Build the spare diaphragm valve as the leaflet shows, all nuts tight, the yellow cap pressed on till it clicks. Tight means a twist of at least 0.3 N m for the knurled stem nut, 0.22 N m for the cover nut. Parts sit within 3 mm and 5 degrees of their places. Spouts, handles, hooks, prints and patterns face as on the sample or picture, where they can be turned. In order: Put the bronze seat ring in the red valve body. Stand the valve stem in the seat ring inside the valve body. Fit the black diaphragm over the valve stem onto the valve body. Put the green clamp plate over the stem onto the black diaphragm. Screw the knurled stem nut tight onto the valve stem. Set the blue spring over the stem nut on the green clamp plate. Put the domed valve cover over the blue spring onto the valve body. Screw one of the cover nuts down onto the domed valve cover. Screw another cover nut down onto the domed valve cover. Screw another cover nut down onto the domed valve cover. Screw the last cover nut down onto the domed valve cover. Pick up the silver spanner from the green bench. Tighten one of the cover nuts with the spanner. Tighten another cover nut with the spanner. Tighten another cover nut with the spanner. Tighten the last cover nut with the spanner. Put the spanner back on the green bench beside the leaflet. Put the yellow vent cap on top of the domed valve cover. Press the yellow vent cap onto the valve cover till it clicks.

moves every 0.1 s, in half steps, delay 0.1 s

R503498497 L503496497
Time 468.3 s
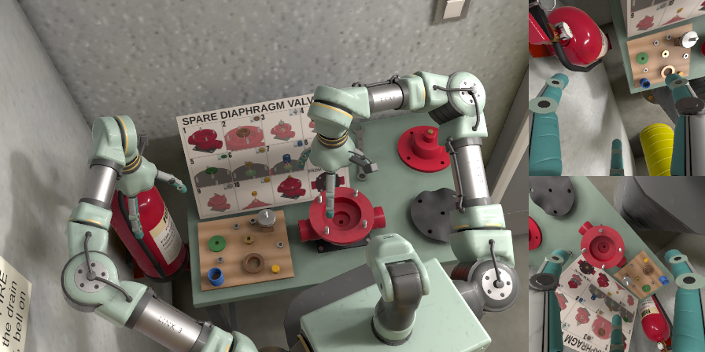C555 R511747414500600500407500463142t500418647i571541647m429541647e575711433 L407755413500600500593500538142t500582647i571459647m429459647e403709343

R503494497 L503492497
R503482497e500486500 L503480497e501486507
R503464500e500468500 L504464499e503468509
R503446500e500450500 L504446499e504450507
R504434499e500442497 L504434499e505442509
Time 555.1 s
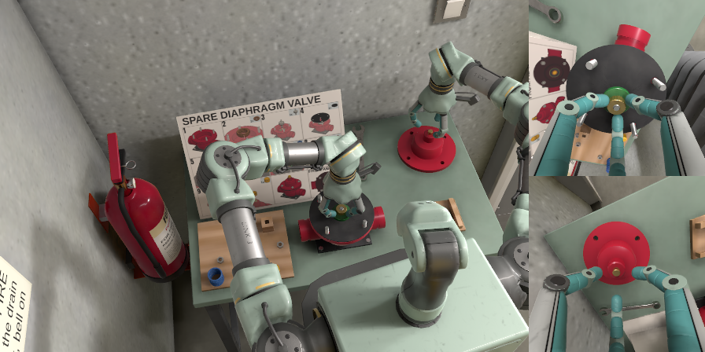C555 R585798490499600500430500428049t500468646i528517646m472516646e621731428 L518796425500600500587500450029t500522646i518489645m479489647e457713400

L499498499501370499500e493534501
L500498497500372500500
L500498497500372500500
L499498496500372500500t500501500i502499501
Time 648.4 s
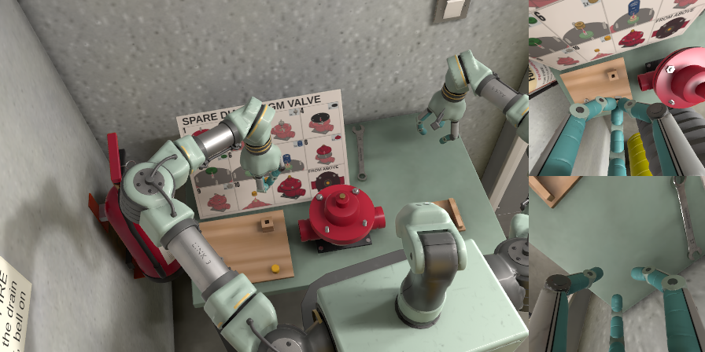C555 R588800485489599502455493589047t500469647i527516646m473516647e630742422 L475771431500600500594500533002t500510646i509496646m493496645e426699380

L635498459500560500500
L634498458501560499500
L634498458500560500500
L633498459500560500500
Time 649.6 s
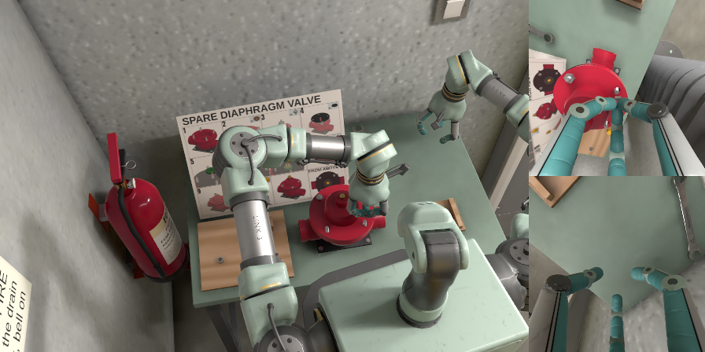C555 R588800485489599502455494589047t500469647i527516646m473516647e630742422 L531784415499600500580500440002t500510646i509496646m493496645e466703400

hold
hold
hold
hold
L496502498
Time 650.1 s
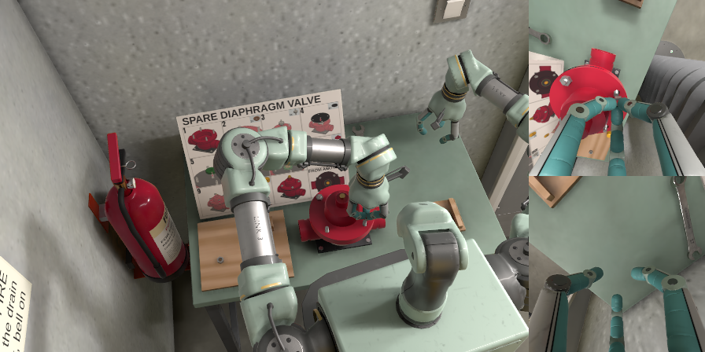C555 R588800485489599502455493589047t500469647i527516646m473516647e630742422 L531786415500600500580500440002t500510646i509496646m493496645e466705401

L496506498
L493510498
L496512498
L496512498
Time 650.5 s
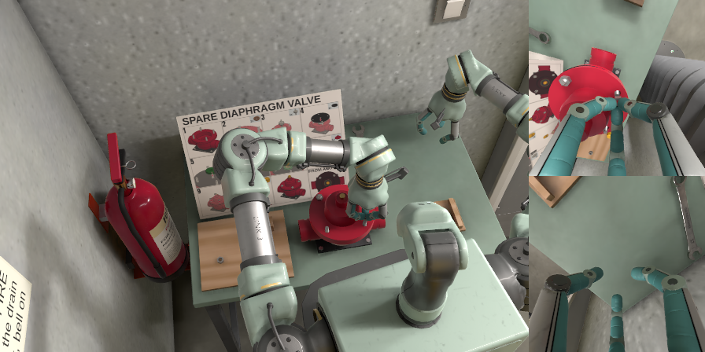C555 R588800485489599502455494589047t500469647i527516646m473516647e630742422 L531787415500600500580500440002t500510646i509496646m493496645e466705401

L497512497
L497512497
L497512497
L497512497
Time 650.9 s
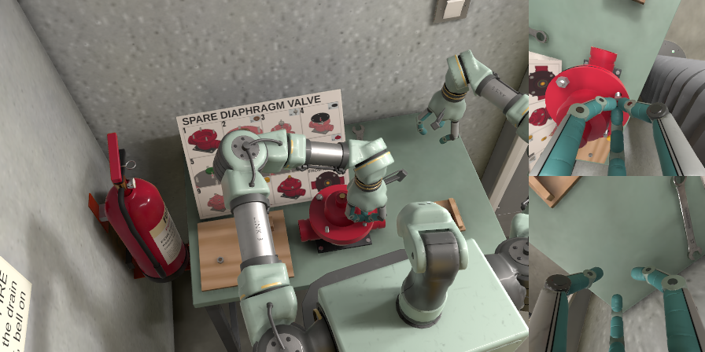C555 R588800485489599502455493589047t500469647i527516646m473516647e630742422 L530790415500600500580500440002t500510646i509496646m493496645e466707401

L497510497
L499512499
L499510499
L500508497
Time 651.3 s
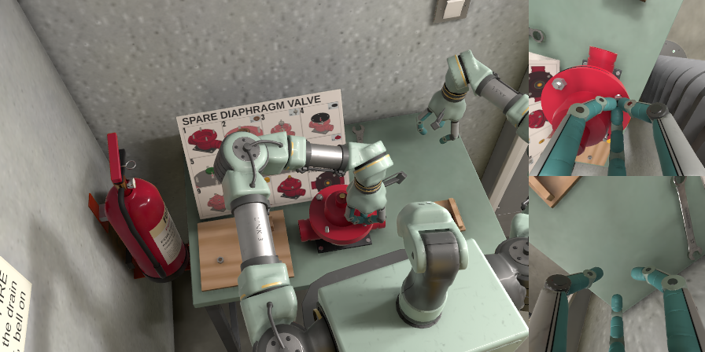C555 R588800485489599502455493589047t500469647i527516646m473516647e630742422 L530792415500600500580500440002t500510646i509496646m493496645e466709401

L499502496
L497498497i496502498m502501500
Li495502498m503502499
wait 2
Li495502497
hold
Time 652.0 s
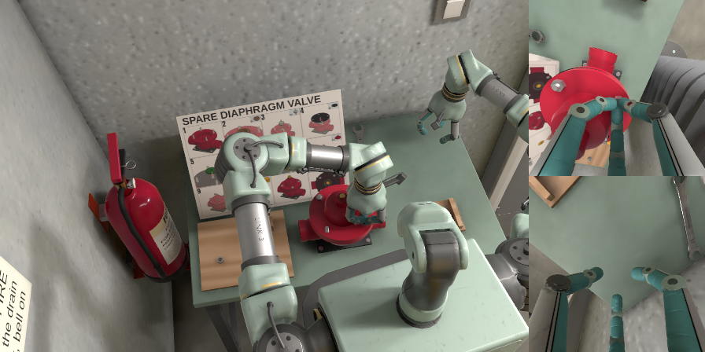C555 R588800485489599502455493589047t500469647i527516646m473516647e630742422 L531793416500600500580500440001t500510646i508496645m495497644e466709402

hold
Lt500498499i496501498m501500499
Lt500502500i501498500m496497501
L499498496499500499500t500507501i506496501m491494502
Lt500508501i508495501m490494502
L499500496t500507501
L500506497t500503500
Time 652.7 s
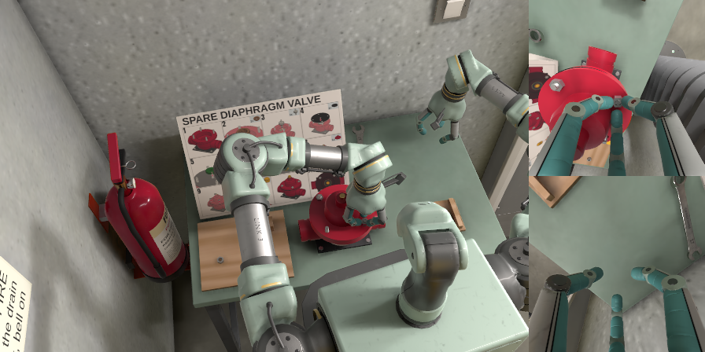C555 R588800485489599502455493589047t500469647i527516646m473516647e630742422 L530793415500600499580499440016t500517647i514492646m486492646e466710402

L494510494
L485512490
L485508484
L499504482t500499500
